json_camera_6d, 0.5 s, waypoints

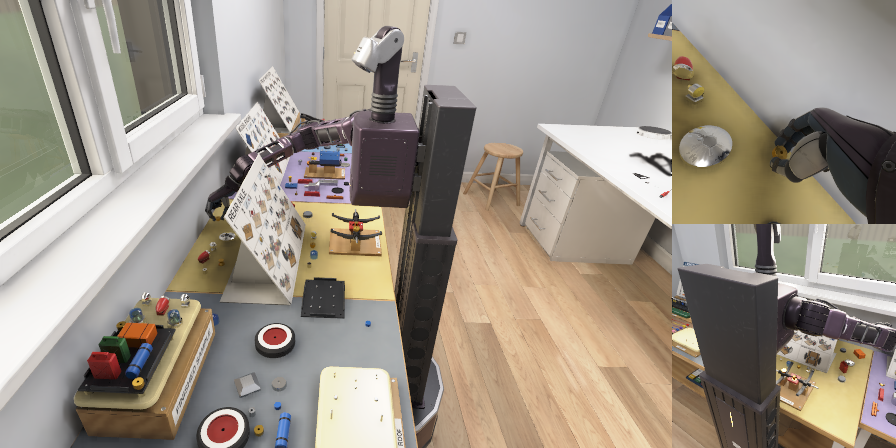R -407 -23 1392, -8 93 37, -96 3 -28, 14, tips 13 28 103, 20 54 104, 5 54 105, -9 35 47, -18 35 43. Base. Camera 734, 3 -86 -50
{"arm": {"position": [-0.407, -0.023, 1.392], "rotation": [0.271, 0.377, -0.886, -0.959, 0.027, -0.282], "gripper": 0.014, "thumb": [0.013, 0.028, 0.103], "index": [0.020, 0.054, 0.104], "middle": [0.005, 0.054, 0.105], "ring": [-0.009, 0.035, 0.047], "little": [-0.018, 0.035, 0.043]}, "base": [0.000, 0.000, 0.000]}

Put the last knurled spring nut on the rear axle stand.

{"arm": {"position": [-0.406, -0.037, 1.383], "rotation": [0.273, 0.379, -0.884, -0.958, 0.025, -0.285], "gripper": 0.000, "thumb": [0.013, 0.035, 0.101], "index": [0.019, 0.052, 0.104], "middle": [0.005, 0.050, 0.103], "ring": [-0.008, 0.035, 0.048], "little": [-0.018, 0.034, 0.043]}, "base": [0.000, 0.000, 0.000]}
